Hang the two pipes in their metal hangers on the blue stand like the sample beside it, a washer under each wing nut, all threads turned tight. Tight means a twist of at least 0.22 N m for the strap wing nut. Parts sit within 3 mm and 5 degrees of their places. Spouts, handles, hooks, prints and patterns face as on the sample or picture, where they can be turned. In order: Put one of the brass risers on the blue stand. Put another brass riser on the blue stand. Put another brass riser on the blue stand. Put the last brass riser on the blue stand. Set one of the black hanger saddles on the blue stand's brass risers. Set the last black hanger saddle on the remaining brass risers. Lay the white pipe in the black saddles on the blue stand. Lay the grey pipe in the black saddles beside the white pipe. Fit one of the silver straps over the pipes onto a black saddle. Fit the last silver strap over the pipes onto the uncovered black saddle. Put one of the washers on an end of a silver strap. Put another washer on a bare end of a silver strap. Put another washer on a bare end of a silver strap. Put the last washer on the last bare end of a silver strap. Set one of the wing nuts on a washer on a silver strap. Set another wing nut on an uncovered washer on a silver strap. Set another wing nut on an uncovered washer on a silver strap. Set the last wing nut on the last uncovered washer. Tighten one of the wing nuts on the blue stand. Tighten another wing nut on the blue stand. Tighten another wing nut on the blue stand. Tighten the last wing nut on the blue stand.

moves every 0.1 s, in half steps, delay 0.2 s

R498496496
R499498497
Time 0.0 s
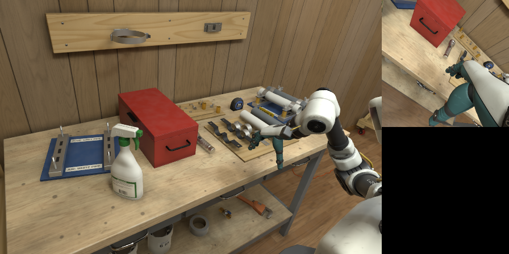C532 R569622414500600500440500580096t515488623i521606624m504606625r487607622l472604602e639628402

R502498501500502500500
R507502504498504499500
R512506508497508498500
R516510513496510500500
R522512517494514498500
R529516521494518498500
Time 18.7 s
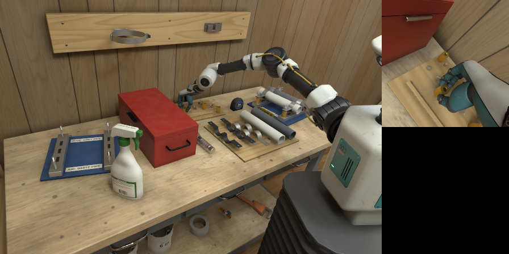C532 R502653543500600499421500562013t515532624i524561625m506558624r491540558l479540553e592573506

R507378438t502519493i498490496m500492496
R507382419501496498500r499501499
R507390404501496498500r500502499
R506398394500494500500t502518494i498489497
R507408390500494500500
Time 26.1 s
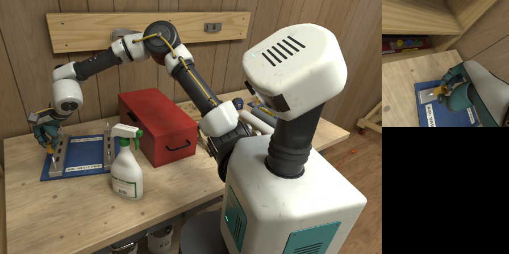C532 R393630420500600500408500539012t515532624i523561625m506558624r490543556l478542551e484544431

R499522502500500504500
R500518500
R503516499
R504524498
R504536498t501518494
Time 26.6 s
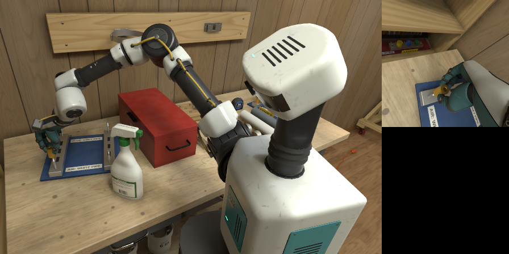C532 R393636420497600499408497539012t515532624i523561625m506558624r490543556l478542551e482546432

R503544499
R503544499
R504538498
R504528498
R504512498
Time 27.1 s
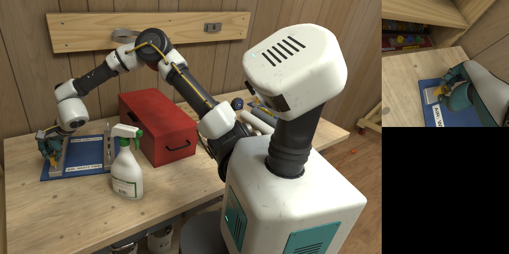C532 R393645420497600499408497539012t514532624i523561625m506558624r490543556l478542551e478549430

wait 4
R503498499
hold
hold
hold
Rt501509497i499494498m500496498
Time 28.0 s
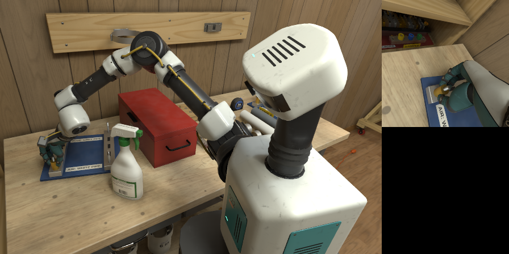C532 R393649420496600499408497539012t515532624i523561625m506558624r490543556l478542551e476551428

Rt500499500i500499500m500499500
Rt500498500i500502500m500502500
Rt500496500i500504500m500504500
R504498498t500492500i500509500m500512500r500499502l500499501
Ri500508500r500497503l500499504
Rt501496500i500505500r500498506l500499503
Rr500499504l501499505
R503484499m500501501l500500503
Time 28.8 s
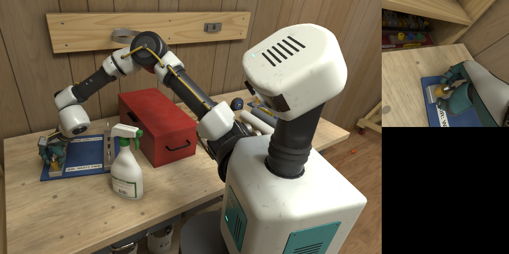C532 R393649420497600499408497539032t514523624i523570625m506569625r490541559l478540554e476551428

R503464499r500500502l500500503
R506434502500502500500t500499500i500502500m500502500r500500502
R512404503500504500500r500500502
R525382509500510500500m500501500r500500502l501500501
R541372517499518497500r500500502
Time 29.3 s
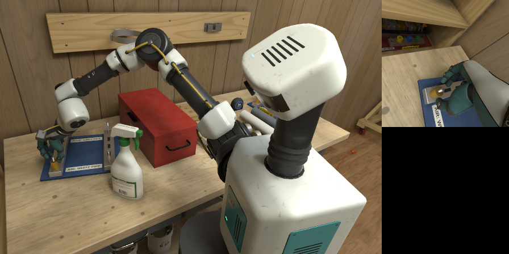C532 R393642421497600499408497540034t515522624i524572625m506572625r490540563l478540558e479549430

R555376526500524496500r500500502
R563388531500528496500l500499501
R559414531500526496500
R549440524500522496500
R531464515500514496500
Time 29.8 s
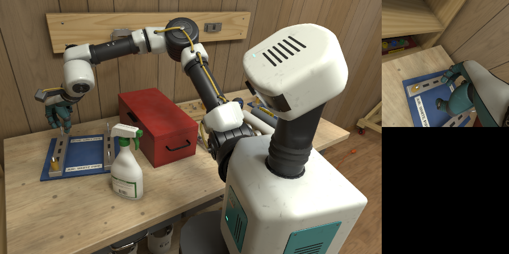C532 R404614426498600499416499555035t515522624i524573625m506572625r490540566l479539559e496543439

hold
R504494500501502498500
hold
hold
hold
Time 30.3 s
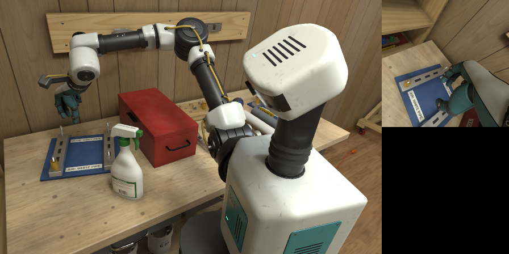C532 R409608429500600499421500562035t515522624i524573625m506572625r490540566l478539560e502543443

B496498494
B488495485
B480492474
B472489463
B464486453
